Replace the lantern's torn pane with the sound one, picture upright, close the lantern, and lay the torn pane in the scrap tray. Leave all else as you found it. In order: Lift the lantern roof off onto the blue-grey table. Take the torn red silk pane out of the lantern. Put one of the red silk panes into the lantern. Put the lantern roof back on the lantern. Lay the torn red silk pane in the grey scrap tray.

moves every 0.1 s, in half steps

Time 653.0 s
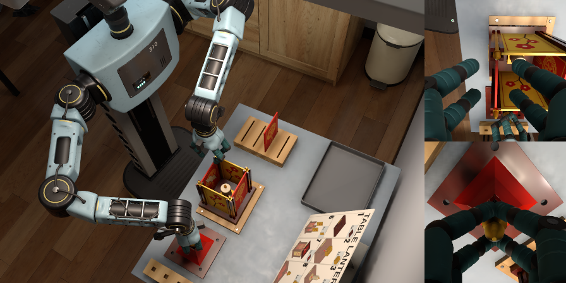C560 R449813341501600500475500597000t519495628i519505628m481505627r481495628e375741352 L469776396500600500586500450031t519524631i519476631m481476631r481524631e492701466

R499534503
R500526500t499488503i500513503m500513503r500487503
Rt499478502i500521502m500521502r500476502
Rt499474501m500518500r500472500
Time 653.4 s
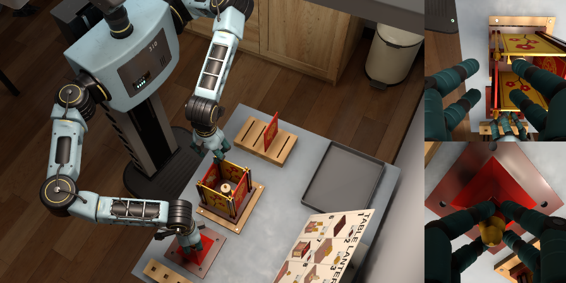C560 R449814342500600500475500597011t519490628i519517631m481519632r481490628e376742352 L469776396500600500586500450031t519524631i519476631m481476631r481524631e492701466

Rt499472502i500515501r500470502
Rt499474503r500472502
Rt499478503r500477502
Rt499481503r500481502
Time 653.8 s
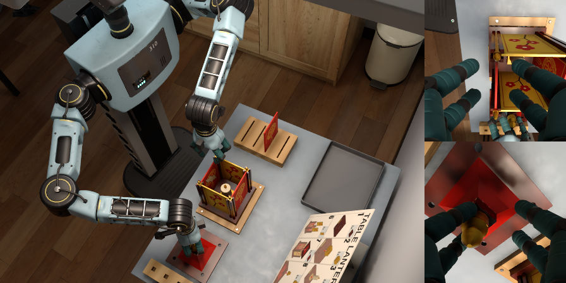C560 R449815342500600498476502597037t518474628i519527631m481527631r481463630e376742352 L469776396500600500586500450031t519524631i519476631m481476631r481524631e492701466

Rt500497502i500490497m500491498r500508500
R499520498t501511499i500476492m500477493r500531495
Rt501521495i500466485m500466485r500545486
Ri500472486r500537486
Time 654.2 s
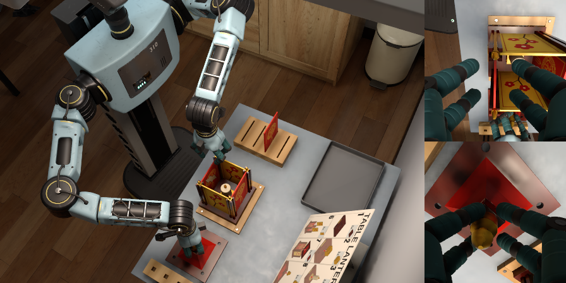C560 R450815341500600498476502597000t519489624i519503623m481504623r481487626e376742352 L470776395500600500586500450031t519524631i519476631m481476631r481524631e492701466

Rt500509499i500488495m500488495r500521493
Rt500498504i500501503m500501503r500506500
Rt500492506i500510506m500511506r500496503
Rt500488507i500514507m500515507r500490504
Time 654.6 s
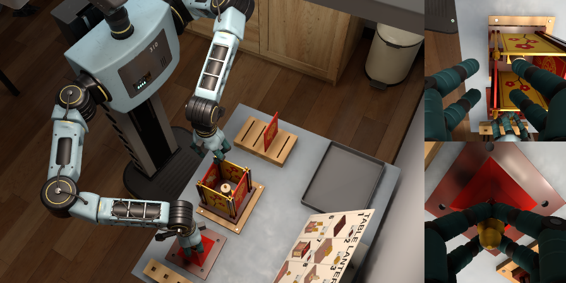C560 R450815341500600499475501597000t519489625i519505625m481505625r481487628e376742352 L469776395500600500586500450031t519524631i519476631m481476631r481524631e492701466

R496510505503498501500 L498504497t500495500i500505500m500505500r500495500
R493504504503494501500t500485505i500517504m500517504r500489502 L493512488
R487488501503486501500 L487528478t500495500i500505500m500505500r500495500
R479464501503476501500t500484505i500510501m500510501r500494501e477482500 L481544467500502500500t500499500i500502500m500502500r500498500
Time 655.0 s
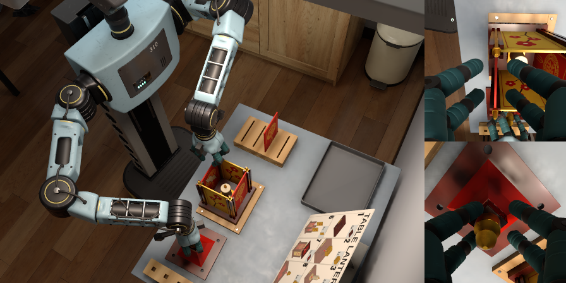C560 R448814341500600500471500596029t519478630i519523631m481523631r481476631e375742352 L468778393500600500586500450022t519519631i519481631m481481631r481519631e491702464

R474436499503466501500e469470499 L479558468t500493498i500511497m500511497r500489497
R468412505502458499500t500497500 L482564478t500499500i500502500m500502500r500498500
R467402508501456502500r500499500 L488560491t500491497i500514495m500514495r500486495
R467396508501452502500 L495550499t500501501i500498501m500498501r500502501
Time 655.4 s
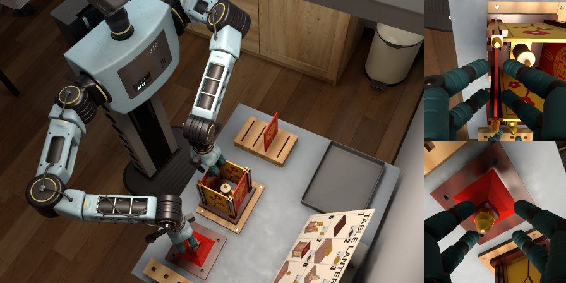C560 R444802341500600500452500587038t519472631i519526631m481527631r481473631e369737352 L466788389500600500586500449008t519514629i519489629m481489629r481511629e488708459

R472396507501452502500t500503500i500495499m500495499r500505499 L498534501t500497501i500502501m500502501r500498501
R477396509501450502500t500511497i500484495m500484495r500516495 L499520503t500499502i500500502m500500502r500500502
R482396513501452502500t500503500i500494499m500494499r500506499 Lt500497501
R489394516501452502500t500511497i500483495m500483495r500517495 L499502503t500495500i500504500m500504500r500496500
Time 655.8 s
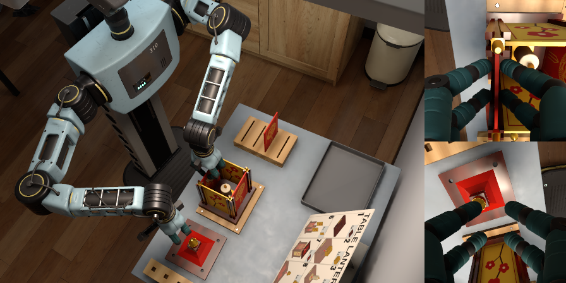C560 R440786342500600500430500572022t519479630i519517629m481517629r481483629e365734353 L465791389500600500586500449006t519512631i519489631m481489631r481511631e488710458

R494402517501456502500t500497501i500507502m500507502r500493502 Lt500495500i500504500m500504500r500496500
R496412516501460502500t500497501 Lt500495500i500504500m500504500r500496500
R496430514501468502500t500494502 Lt500499500i500504500m500504500r500501500
R497450511501478502500 Lt500495498i500506498m500506498r500494498
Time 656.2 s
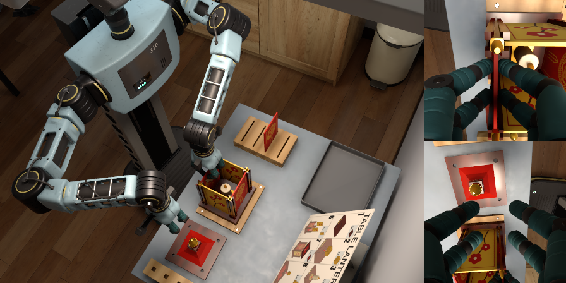C560 R439773344499600501417499556030t519477631i519522631m481523631r481477631e365730353 L466791389500600500586500449001t519509632i519492631m481492631r481510631e488710458

R498468508501486502500e507484500 Lt500487493i500518490m500518490r500481490
Lt500479487i500528481m500528481r500470480
Lt500478486i500530478m500530478r500468478
Lt500479487i500530479m500529479r500469479
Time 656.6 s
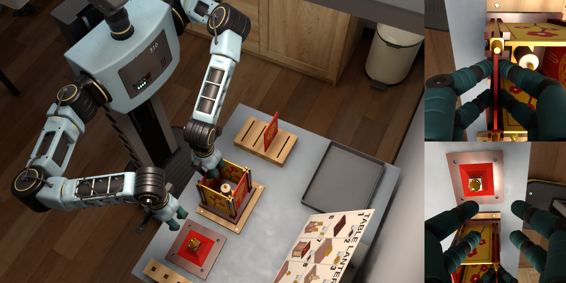C560 R439770345499600501415498552031t519476631i519524631m481524631r481476631e365728353 L466791389500600500586500449000t519507630i519494630m481494630r481507630e488710458

Lt500480488
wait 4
R500500504 L500498504
hold
hold
hold
L500486504
L500468504
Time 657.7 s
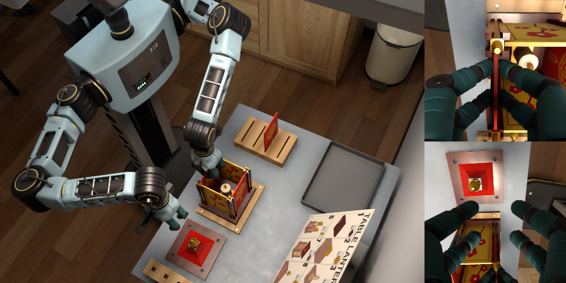C560 R439770345499600501415498552031t519476631i519524631m481524631r481476631e365728353 L466790389500600500586500449000t519507630i519494630m481494630r481507630e488710458

L499442503
L499418503
L499390503
L499370503
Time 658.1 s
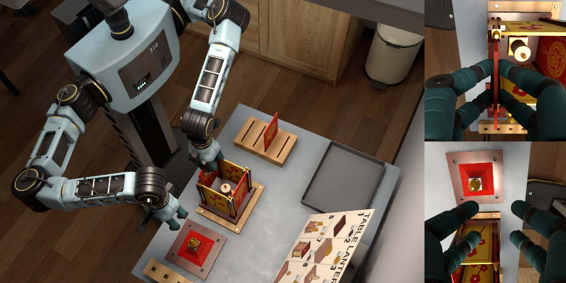C560 R439770345499600501415498552031t519476631i519524631m481524631r481476631e365728353 L466777389500600499586499449000t519507630i519494630m481494630r481507630e488705460

L499356503e479452519
L500350504e474454515
L500354504e470458513
R501498506 L505366509
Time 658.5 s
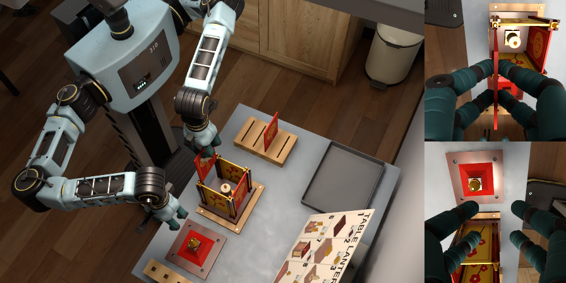C560 R439770345499600501415498552031t519476631i519524631m481524631r481476631e365728353 L466754389500600499586499449000t519507630i519494630m481494630r481507630e485697464

R508498514 L526398520
R519498528 L549430536
R537496555 L581466554
R556494583 L605488568
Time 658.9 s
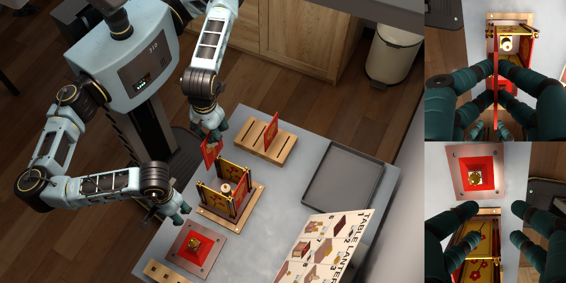C560 R443770350499600501415498552031t519476631i519524631m481524631r481476631e368728353 L474744394500600499586500449000t519507630i519494630m481494630r481507630e487693469

R571494604 L620502578
R579494618499500498500 L626508584
R582494623e595478507 L627510585
R583494625 L627512585
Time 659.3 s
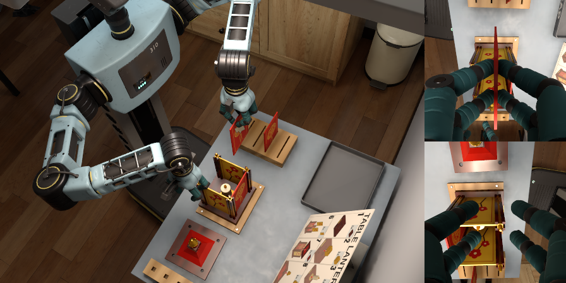C560 R456769367499600500415499552031t519476631i519524631m481524631r481476631e380726352 L494745406500600499586500449000t519507630i519494630m481494630r481507630e498693482

R584494627 L627512585
R584494627 L627512585e544518574
R587496628499500498500 L629512584e539520570
R589498624 L629512584e533522564
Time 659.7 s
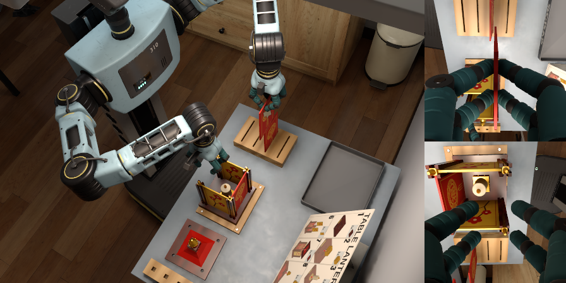C560 R469768386499600499415499552031t519476631i519524631m481524631r481476631e398723356 L514747419500600499586500449000t519507630i519494630m481494630r481507630e506696494

R593504622 L629512584e530524559
R598512614 L627512585
R604522606 L629512584
R611532597e611510590 L628512583
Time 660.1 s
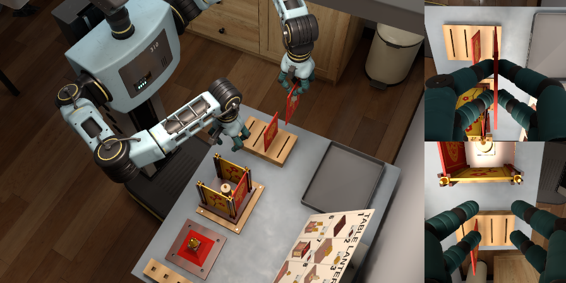C560 R485770404498600499415499552031t519476631i519524631m481524631r481476631e417722366 L535749432500600499586500449000t519507630i519494630m481494630r481507630e511700504

R614538591e606514600 L628512583
R613540585e596518608 L624510580
R602536575 L611508574t500480489i500530479m500529479
R589532564 L596508564
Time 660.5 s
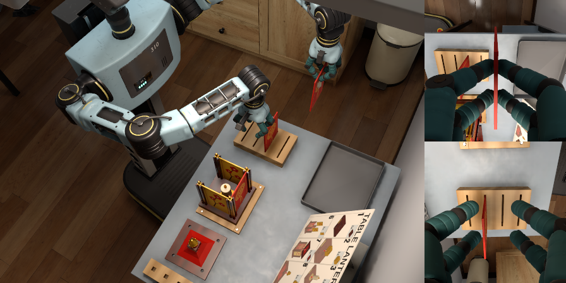C560 R503776417498600500415498552031t519476631i519524631m481524631r481476631e433724383 L555751444499600499586500449000t519507630i519494630m481494630r481507630e514704509

R565524547 L571506549
R543516530 L547502533
R524510516 L525500518
L511498507
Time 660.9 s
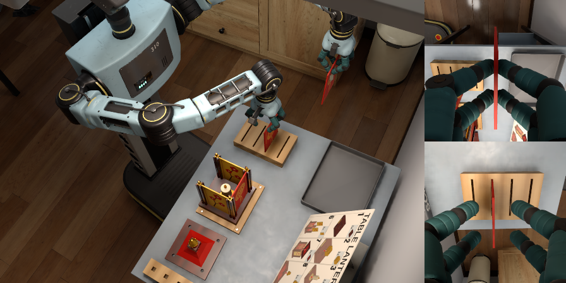C560 R511779422499600500415499552031t519476631i519524631m481524631r481476631e439727393 L563752449500600500586500449000t519507630i519494630m481494630r481507630e515707509

hold
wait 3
L496498500
R496498498
R495498496
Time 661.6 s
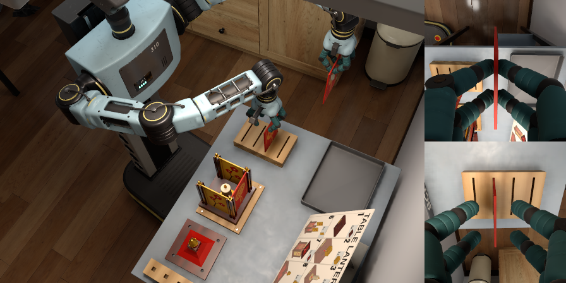C560 R511779422499600499415500552031t519476631i519524631m481524631r481476631e440727394 L563752449500600500586500449000t519507630i519494630m481494630r481507630e515707509

R494498494
hold
hold
hold
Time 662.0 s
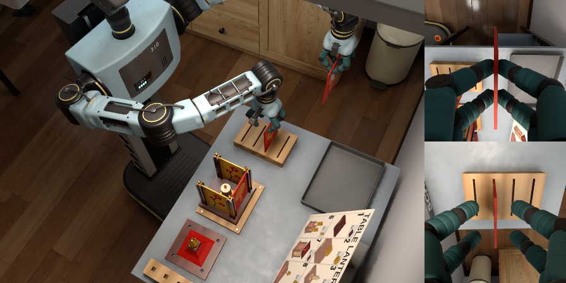C560 R511779421499600499415500552031t519476631i519524631m481524631r481476631e439727393 L563752449500600500586500449000t519507630i519494630m481494630r481507630e515707509

hold
R501508509t500505500i500496500m500496500r500504500
R505518516
R512536528t500505500i500496500m500496500r500504500
R518552534t500504500i500496500m500496500r500504500
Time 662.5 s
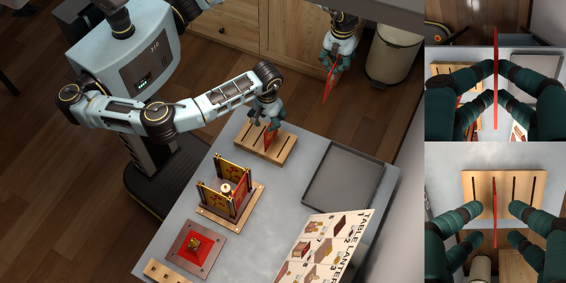C560 R512782423499600500415500552023t519481631i519520631m481521631r481479631e440728396 L563752449500600500586500449000t519507630i519494630m481494630r481507630e515707509

R516562530t500501500i500499500m500499500r500501500
R509564520501502497500t500506498i500491497m500491497r500509497
R502556511t500501500i500498500m500497500r500502500 Lt500481490i500530478
R498544504t500508497i500488496m500488496r500512496
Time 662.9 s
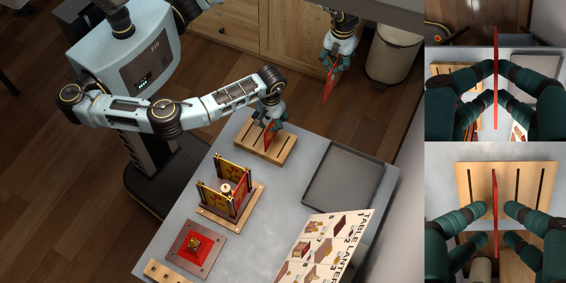C560 R514792427499600500415500553014t519485630i519515630m481515630r481485629e443734400 L563752449500600500586500449000t519507630i519494630m481494630r481507630e515707509

R496526500t500498501i500502501m500502501r500498501
Rt500507498i500490497m500490497r500510497
Rt500496502i500505503m500505503r500495503
Rt500502501i500499502m500499502r500500502
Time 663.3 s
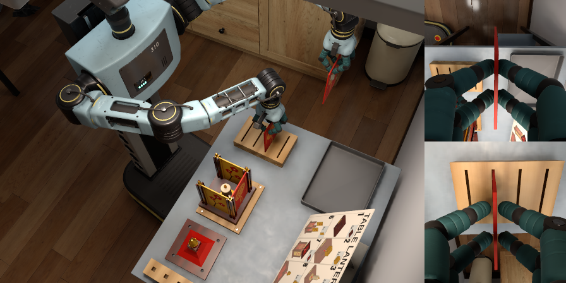C560 R514795427500600500415500553005t519489629i519510629m481510629r481490629e442736400 L563752449500600500586500449000t519507630i519494630m481494630r481507630e515707509

Rt500501501i500500502m500500502r500500502
Rt500504501i500497501m500497501r500503501
Rt500504500i500496500m500496500r500504500
Rt500504500i500495500m500496500r500504500
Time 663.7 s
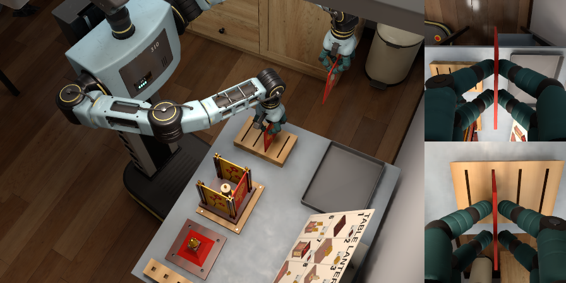C560 R514795427500600500415500553004t519490631i519510631m481510631r481490631e442736400 L563752449500600500586500449000t519507630i519494630m481494630r481507630e515707509

Rt500505500i500495500m500495500r500505500
Rt501500500i500499500m500499500
Rt500505498i500492497m500493497r500507497
Rt500513492i500480488m500480488r500519489
Rt500520488i500469479m500469480r500529480
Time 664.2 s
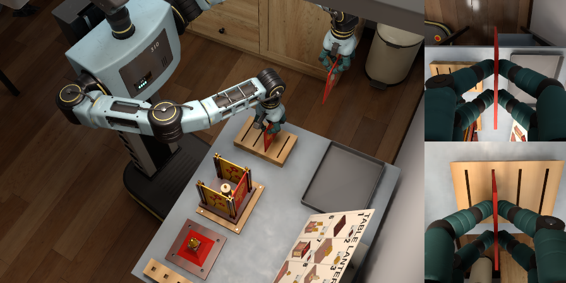C560 R514795427500600500415500553000t519493630i519507631m481507631r481493631e442736400 L563752449500600500586500449000t519507630i519494630m481494630r481507630e515707509

Rt500521488i500468478m500468478r500530479
Rt500520488
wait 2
R497484499
R497468499e501478506
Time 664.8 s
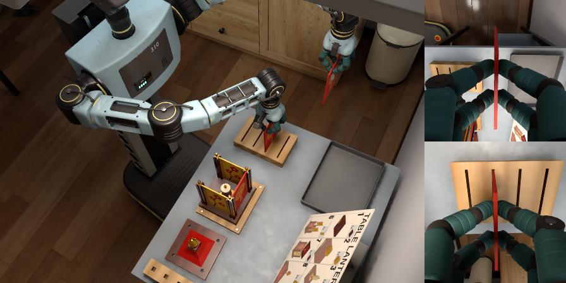C560 R514794427500600500415500553000t519493630i519507631m481507630r481494630e442735400 L563752449500600500586500449000t519507630i519494630m481494630r481507630e515707509

R497448499
R494432497
R485414490
R473400481
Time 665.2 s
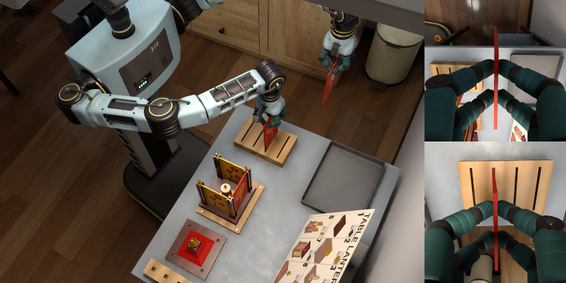C560 R514783427500600500415500553000t519493630i519507631m481507630r481494630e442730399 L563752449500600500586500449000t519507630i519494630m481494630r481507630e515706509

R460386472500498500500
R453372463
R448364459e466434458
R444362456e463432461
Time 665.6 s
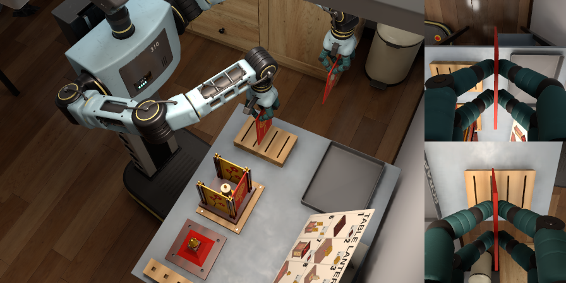C560 R507764421501600500415501552000t519493630i519507631m481507630r481494630e437721392 L563752449500600500586500449000t519507630i519494630m481494630r481507630e515707509

R436368450e457436458
R423382441
R408412427499498503500
R394444414e415472411
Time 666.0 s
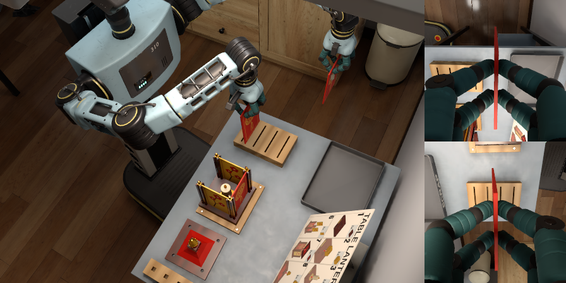C560 R496747412501600499415501552000t519494630i519507631m481507630r481494630e429712383 L563752449500600500586500449000t519507630i519494630m481494630r481507630e515707509

R383472404e399478404
R377488401e389488405
R378496403e385504412
R382500407502498503500t499519489i500469478e388512424
